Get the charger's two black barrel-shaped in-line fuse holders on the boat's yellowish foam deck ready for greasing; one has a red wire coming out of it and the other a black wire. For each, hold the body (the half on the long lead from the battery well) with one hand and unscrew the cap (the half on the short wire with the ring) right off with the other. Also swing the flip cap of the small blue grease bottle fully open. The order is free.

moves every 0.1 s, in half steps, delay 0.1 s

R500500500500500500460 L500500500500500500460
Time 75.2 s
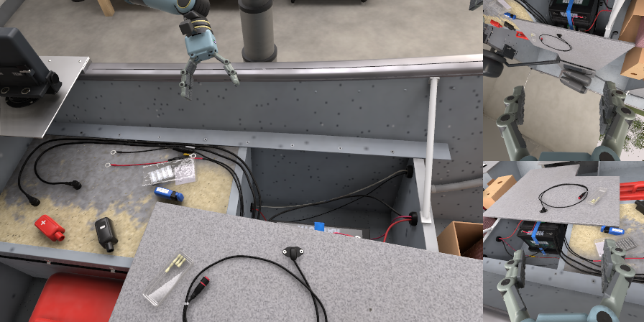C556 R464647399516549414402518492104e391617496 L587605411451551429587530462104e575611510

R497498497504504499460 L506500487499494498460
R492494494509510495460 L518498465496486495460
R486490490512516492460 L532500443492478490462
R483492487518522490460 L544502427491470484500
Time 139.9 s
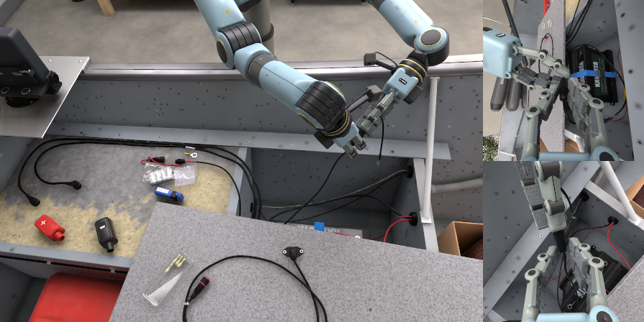C556 R545666367541588523551499414019e482633422 L552662375433545441514586550014e567621484

hold
hold
R501498502500500500481
hold
hold
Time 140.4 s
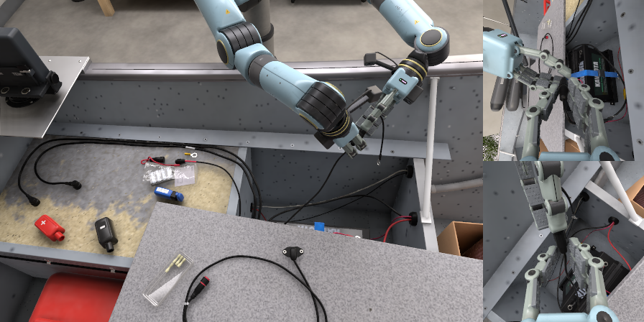C556 R545666367541588523551499414016e482633422 L552662375433545441515586550014e567621484

hold
hold
hold
hold
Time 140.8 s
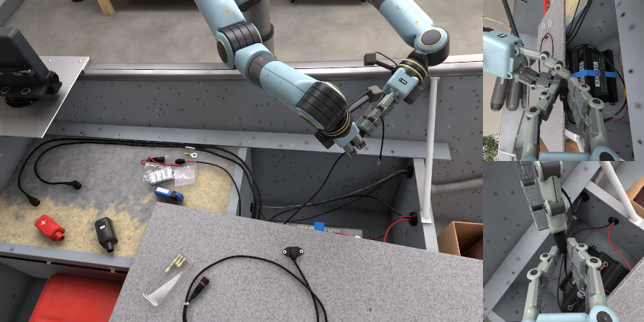C556 R545666367541588523550499414010e482633422 L552662375433545441514586549014e567621484

hold
L501498502530480526500
L501498502560460554500
L501498502571452563500e498498501
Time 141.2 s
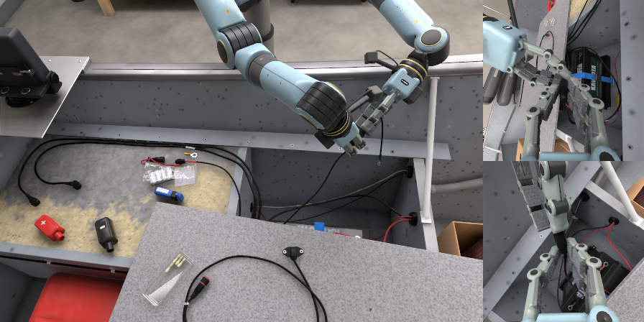C556 R545667368541588523551499414009e482633422 L552661375433545441491573567014e568619483

L501500502571450563500
L499502503572450565500
L499502503572450565500
L499502504572452565500
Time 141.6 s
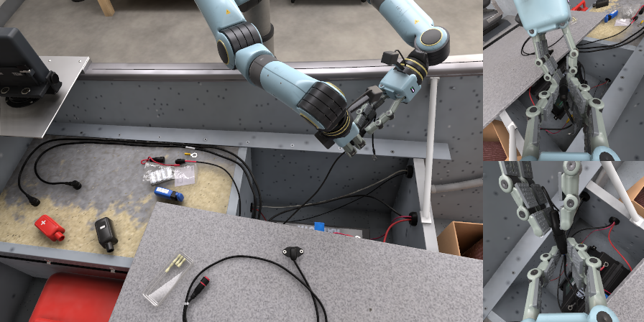C556 R545667368541588523551499414008e482633422 L552661375433545441440515579014e567621484

R499496498 L499502504572452565500
L499502504572452565500
L497500505572452565500
L497500505573452564500
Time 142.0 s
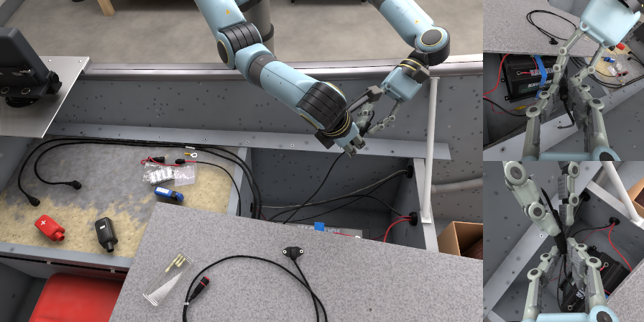C556 R545667368541588523551499414008e482633422 L552661375434545440426447542014e567622484

L497500505572452565500
L497500505572452565500
L497500505572454565500
L497500503572454565500
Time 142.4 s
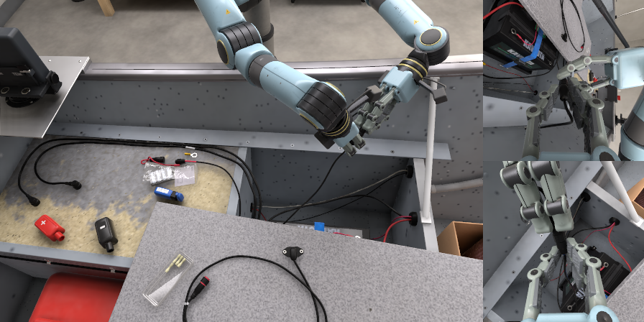C556 R545667368541588524551499414008e482633422 L552662375434545441458412479014e567622484

L497500503572452565500e500496500
L497498505572452565500
L497498505568456560500
L497498503544472538500
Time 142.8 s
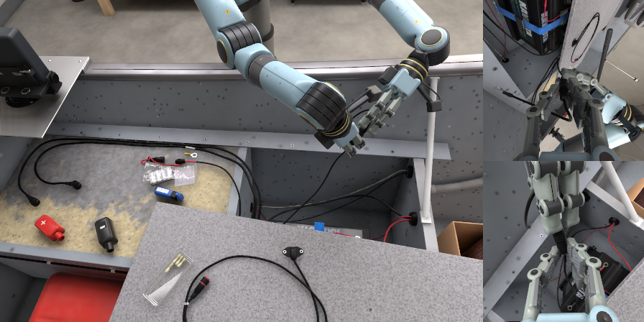C556 R545666368541588524551499414008e482633422 L552662375433545441514430430014e568621484

hold
hold
hold
L501498502500500500500
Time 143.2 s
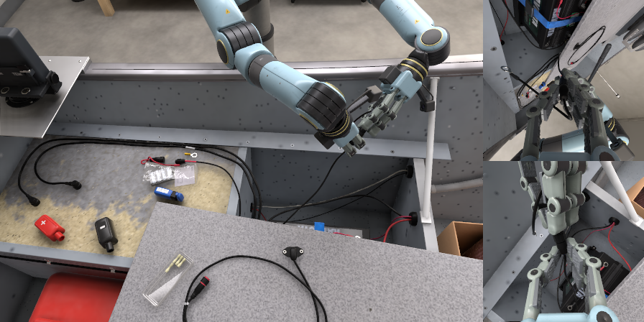C556 R545666368541588523551499414008e482633422 L552662375434546441522436426014e568621484

hold
hold
hold
L499498503499502498512
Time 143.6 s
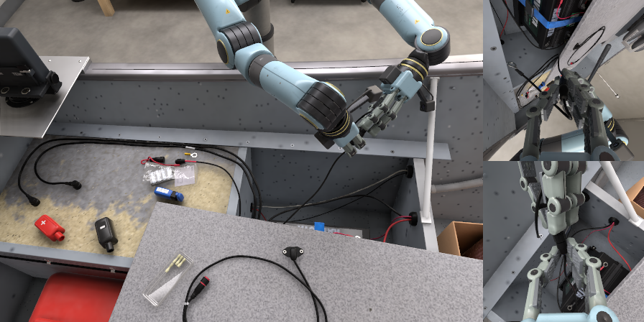C556 R545666367541588523551499414008e482633422 L553661375434546441522436426014e568621484

hold
hold
hold
hold
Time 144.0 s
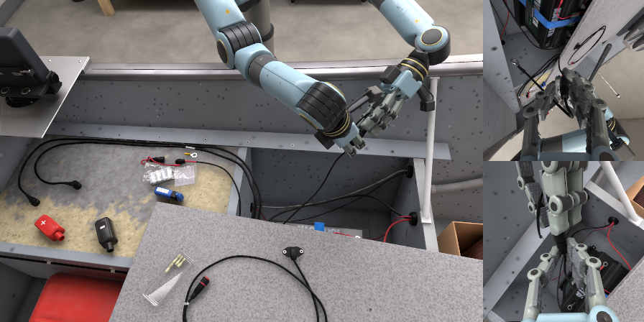C556 R545666367541588523550499414008e482633422 L552661375434546441521436426026e568621484

L499500503481514485500
L499500503453534458500
L499500503435546441500
L499498503428548435500
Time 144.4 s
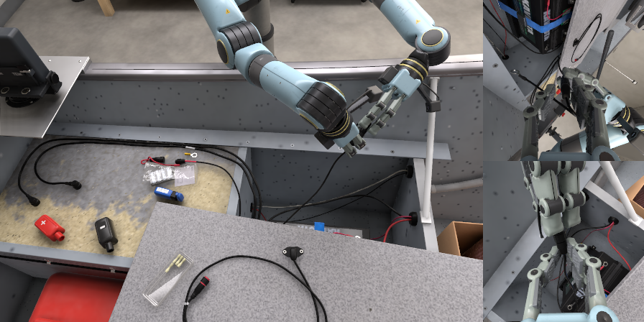C556 R545666367541588523551499414008e482633422 L552662375433545441489416448026e568620484

L499498503428548435500
L498500501429550437500
L498498501429550437500
L501498502428548435500
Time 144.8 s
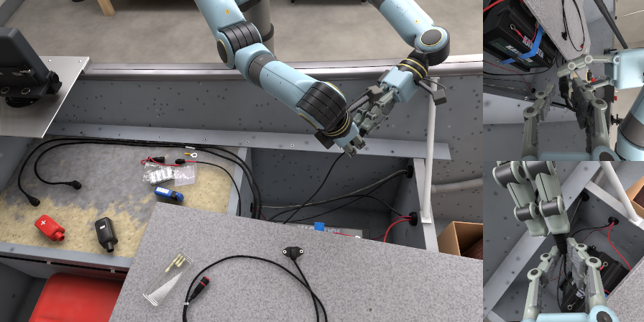C556 R545666367541588523551499414008e482633422 L552661375433545441439421508026e568621484

L501500502428548435500
L500498500428550435500
L500498500428550435500
L501500502429550437500
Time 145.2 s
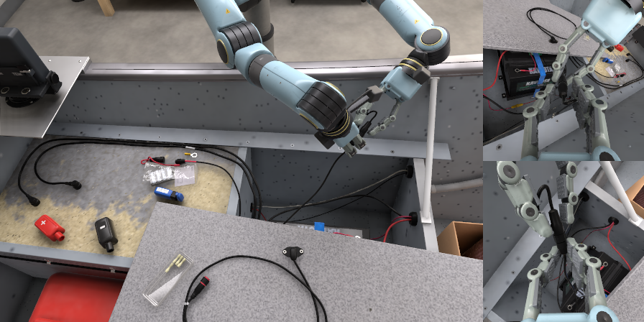C556 R545666367541588523551499414008e482633422 L552661375433545441427476564026e567621484

L501500502429550437500
L501498502428548435500
L499498503428548435500
L499500503428550435500
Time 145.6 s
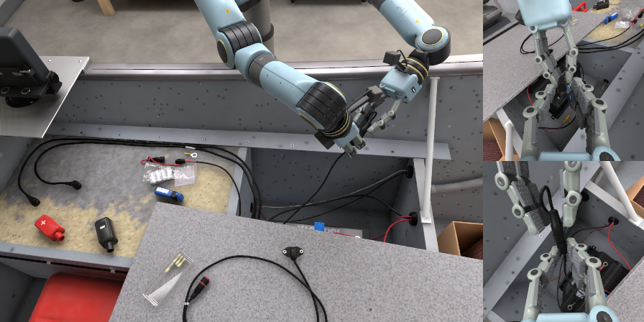C556 R545667367541588523551499414008e482633422 L552662376433545441460545580026e567623484

L498498501429550437500
L500498500431548436500
L501498502449536452500
L499498503476518478500
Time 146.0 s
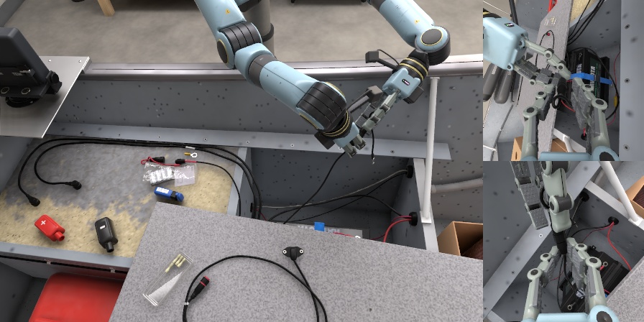C556 R545667367541588523550499414008e482633422 L552661375433546441512584552026e567622484

L499500503494504496500
L500498500
L500500500500500500500
L500498500500500500473
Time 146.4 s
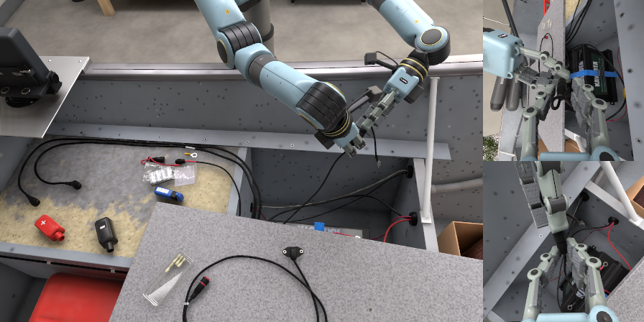C556 R545667367541588523550499414008e482633422 L552662375433545441515586549026e568621484

hold
hold
hold
L499500503
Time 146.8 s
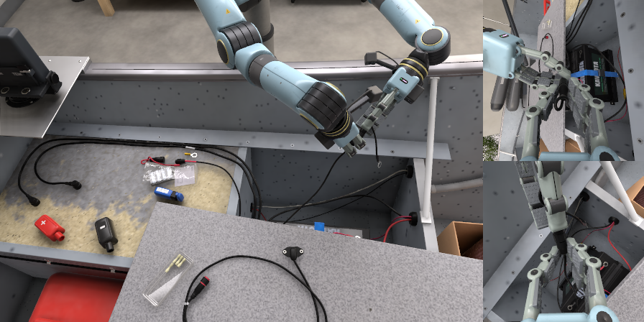C556 R545667367541588523551499414008e482633422 L552661375433545441515586550015e568621484

hold
L499500503503498503500
L501500502527482525500
L501500502554464550500
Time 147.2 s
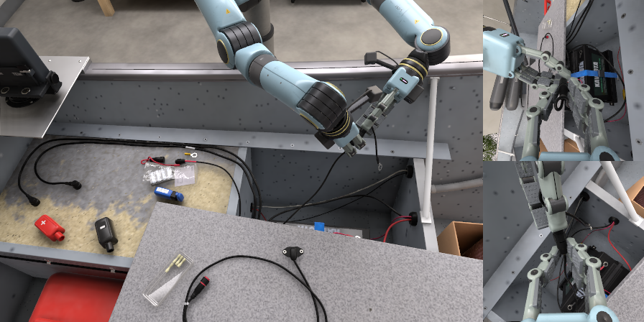C556 R545667367541588523551499414008e482633422 L552661375433545441505582557014e568621484

L501500504568454562500e499508503
L499500504573450563500
L499500504573450564500
L499498503572452565500
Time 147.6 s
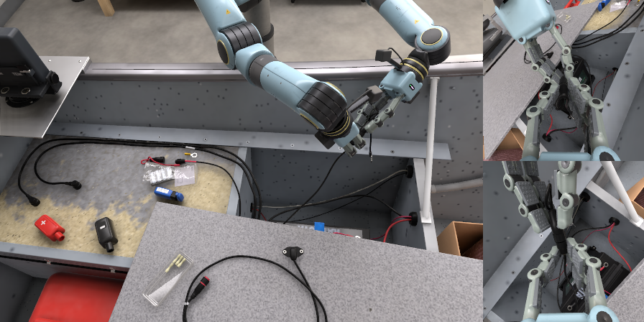C556 R545667368541588523551499414008e482633422 L553661375434545441451534581013e567623484

L499500504572452565500
L499500504573450564500
L499500504574450566500
L499498504572452567500
